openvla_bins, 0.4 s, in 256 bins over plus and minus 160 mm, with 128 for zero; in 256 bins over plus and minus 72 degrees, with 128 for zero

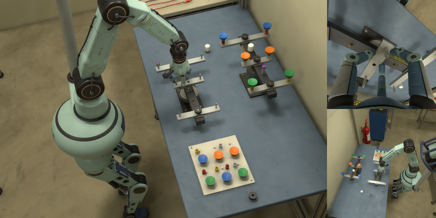R 82 -124 1965, 9 62 78, -24 -75 62, 40, tips 0 -23 148, 25 17 147, -26 16 147. Base. Camera 1597, -9 -62 -78

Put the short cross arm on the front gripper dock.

129 132 133 128 128 128 45 128 128 128 128 128 128 128 128 128 128 128 128
